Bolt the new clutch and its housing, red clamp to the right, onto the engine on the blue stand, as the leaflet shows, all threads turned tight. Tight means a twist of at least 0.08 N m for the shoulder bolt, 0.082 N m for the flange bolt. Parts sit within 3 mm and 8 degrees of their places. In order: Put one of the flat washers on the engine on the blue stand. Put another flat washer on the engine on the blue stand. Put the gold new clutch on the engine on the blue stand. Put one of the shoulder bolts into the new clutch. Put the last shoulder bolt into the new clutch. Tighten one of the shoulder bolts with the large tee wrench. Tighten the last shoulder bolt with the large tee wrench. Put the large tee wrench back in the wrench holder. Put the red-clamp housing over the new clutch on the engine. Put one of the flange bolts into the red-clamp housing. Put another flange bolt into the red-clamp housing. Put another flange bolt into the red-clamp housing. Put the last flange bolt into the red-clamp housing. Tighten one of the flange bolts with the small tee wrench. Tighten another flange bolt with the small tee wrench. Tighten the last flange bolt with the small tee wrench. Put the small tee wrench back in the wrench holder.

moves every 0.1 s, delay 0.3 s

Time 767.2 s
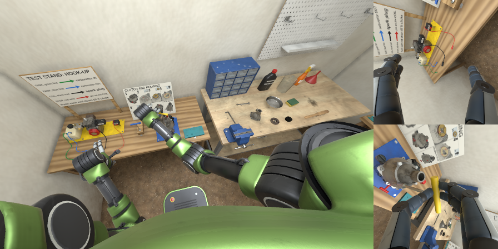C558 R452673382526559576518419556008t500488644i512512646m488513646e506637294 L383671311453565560539576449126t500575645i512426647m488426647e451655223 E488558

hold
R502498499500505501500t500524488i500479490m500479490
hold
hold
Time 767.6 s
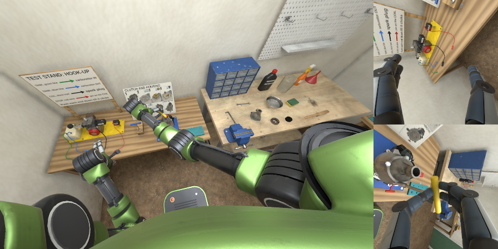C558 R452673383558559557541419542008t500488644i512512646m488512646e494622303 L384671310453565560539576449126t500575645i512426647m488426647e452655222 E488558

hold
hold
hold
Rt500516492i500486494m500486494
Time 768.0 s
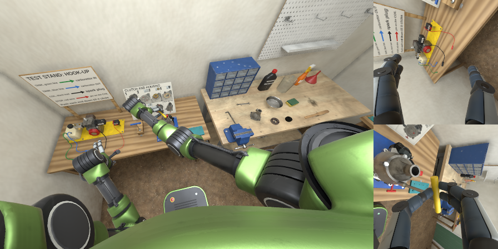C558 R452673383560559554543419540008t500487644i512512646m488512646e493620305 L383671310453565560539576449126t500575645i512426647m488426647e451655222 E488558

Rt500504499i500497499m500497499
Rt500499500i500501500m500501500
Rt500498500i500502500m500502500
Rt500497500i500503500m500503500
Rt500495500i500506500m500505500
Rt500494500i500506500m500506500
Ri500505500
hold
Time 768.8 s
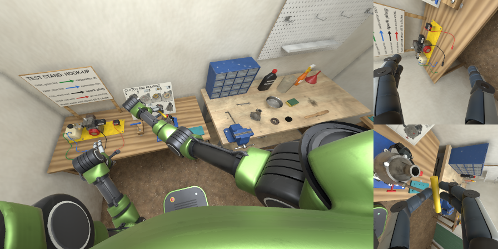C558 R452673383560559554543419540013t500484645i512514646m488515646e493620305 L383671310453565560539576449126t500575645i512426647m488426647e451655222 E488558

hold
R501498498t500499501
R499496496
R497493494500500501500
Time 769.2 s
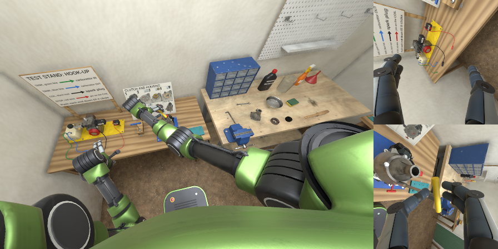C558 R452673383560559554543419540025t500479645i512520646m488520646e493620305 L383671310453565560539576449126t500575645i512426647m488426647e451655222 E488558

R495489493
R495483493500498502500
R497475493500496501500
R500471494500492500500
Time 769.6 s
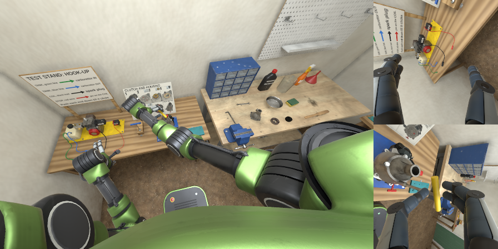C558 R451672382560559554543419540026t500478646i512521646m488521646e493620304 L383671310453565560539576449126t500575645i512426647m488426647e451655222 E488558

R502472494501485499500
R504478493501476499500
R507486490501463499500
R511493489501452500500
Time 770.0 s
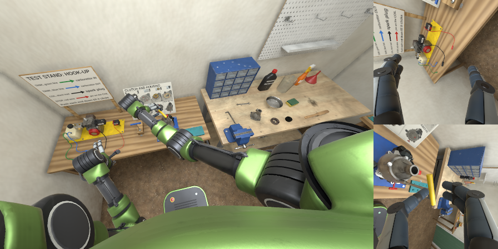C558 R450665381556560557543420542026t500478646i512521646m488521646e494622302 L383671310453565560539576449126t500575645i512426647m488426647e452655222 E488558

R515498488501443500500
R517499490501438500500
R519500492501435499500
R519500495501434499500
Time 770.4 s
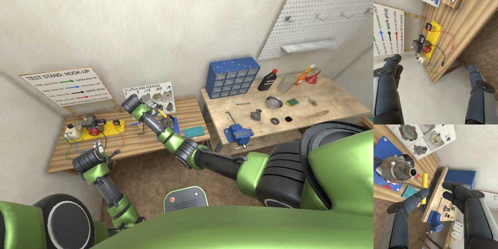C558 R450659379531559574524420555026t500478646i512521646m488521646e503634295 L384671310453565560539576449126t500575645i512426647m488426647e452655222 E488558

R518500498501434500500
R518499502501434500500
R517499505501433500500
R516499508501433500500
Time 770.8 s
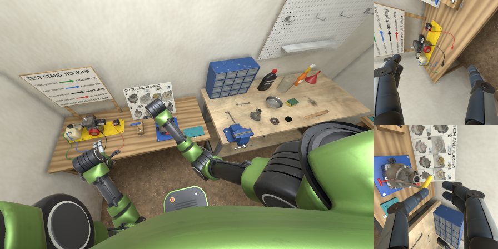C558 R455659376466559573475419554026t500478646i512521646m488521646e524648287 L383671311453565560539576449126t500575645i512426647m488426647e451655223 E488558

R514499511501433500500
R512498513501433500500
R509499514501433500500
R506500514500437500500
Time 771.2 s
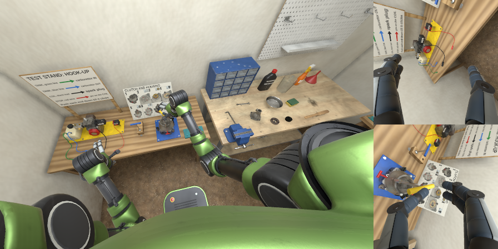C558 R459659378424559528445419520026t500478646i512521646m488521646e529645298 L383671311453565560539576449126t500575645i512426647m488426647e451655223 E488558

R503504512500447500500
R502509509501460500500
R501516504501475500500
R501520501501486500500
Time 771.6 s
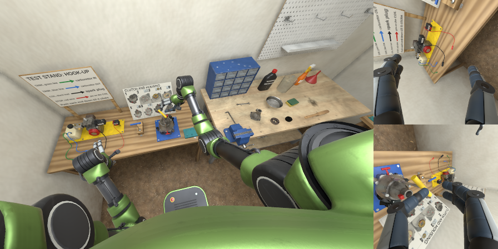C558 R461660381423558474445419481026t500478646i512521646m488521646e526633314 L383671310453565560539576449126t500575645i512426647m488426647e451655222 E488558

R500521498501492500500
R499520497501495500500
R496517495
R494514493
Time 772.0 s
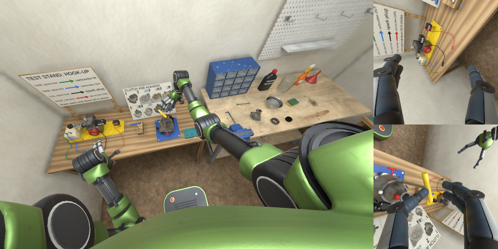C558 R462664383438558448456418462026t500478646i512521646m488521646e522621325 L383671310453565560539576449126t500575645i512426647m488426647e452655222 E488558

R493510493
R495506494
R498503496
hold
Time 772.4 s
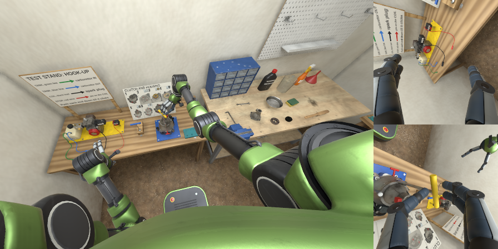C558 R460671382440558445458419460026t500478646i512521646m488521646e521620325 L383671310453565560539576449126t500575645i512426647m488426647e451655222 E488558

hold
hold
R501499499500499499500
Rt500505500i500496500m500496500
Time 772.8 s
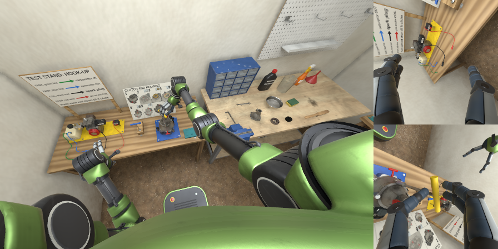C558 R459672380440558445458419460026t500478646i512521646m488521646e520621324 L383671310453565560539576449126t500575645i512426647m488426647e451655222 E488558

R500499499499499499500i500495500
R500499499500499499500t500506500m500496500
Rt500506500i500495500m500496500
R501499498t500506500i500495500m500496500
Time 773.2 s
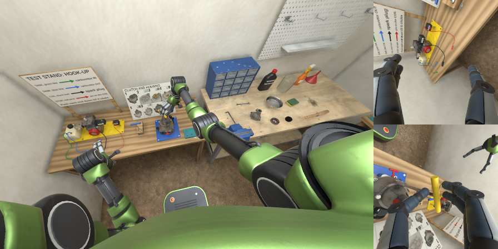C558 R459673380441559445457419460021t500481646i512518647m488518646e520620325 L383671310453565560539576449126t500575645i512426647m488426647e451655222 E488558

R501499498500500500500t500506500i500495500m500496500
Rt500501500i500499500m500496500
Rt500506497i500495498m500496498
Rt500516492i500487494m500488495
Rt500526485i500480490m500482491
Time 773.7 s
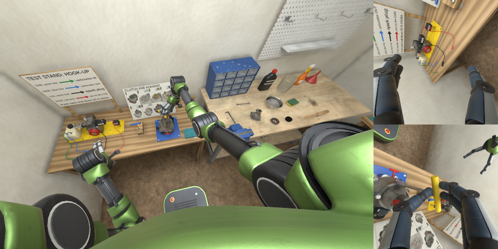C558 R459673380442559444457419459011t500487646i512514647m488515647e519620325 L383671310453565560539576449126t500575645i512426647m488426647e451655222 E488558

R501499499500502500500t500527484i500478490m500480491
R501499497500509500500t500526485m500480491
R501499495500519500500
R501499493500530500500
R500500492500539500500
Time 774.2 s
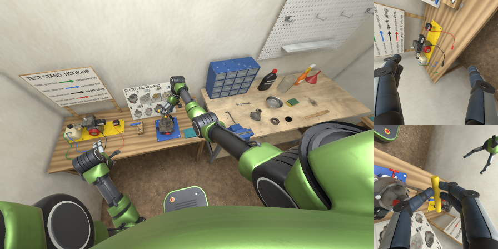C558 R459673380441559444457419460008t500489644i512513646m488513646e519620325 L383671310453565560539576449126t500575645i512426647m488426647e451655222 E488558

R499500491500546500500
R497500490501552500500
R495500491501555500500
R493500492500557501500
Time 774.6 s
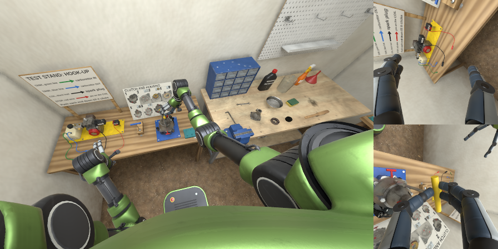C558 R458673379428559464447420474007t500489644i512513646m488513646e524631315 L383671310453565560539576449126t500575645i512426647m488426647e451655222 E488558

R492500494500558501500
R492500495500558501500
R492499497500558500500
R492499499500558500500
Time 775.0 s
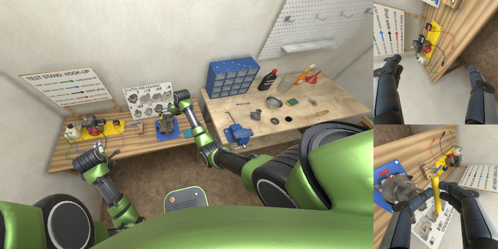C558 R456673378422559520442420514007t500489644i512513646m488513646e529646294 L383671310453565560539576449126t500575645i512426647m488426647e451655222 E488558

R491499500501558500500
R491499502501558500500
R492500503501558500500
R494499504500558500500
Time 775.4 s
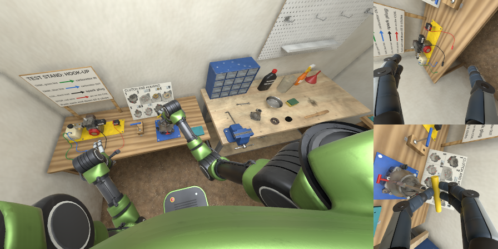C558 R454673379447559561460420544007t500489644i512513646m488513646e527649287 L383671311453565560539576449126t500575645i512426647m488426647e451655223 E488558

R495499505500558500500
R496499506500557500500
R497499506501553500500
R499499505501547501500
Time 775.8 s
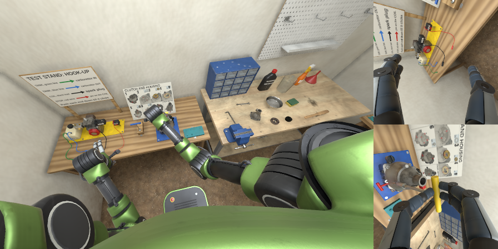C558 R452673381497559581496419559007t500489644i512513646m488513646e515644289 L383671311453565560539576449126t500575645i512426647m488426647e451655223 E488558

R501499504500537501500
R502498502500526501500t500524487i500478490m500479490
R503498500500515501500
hold
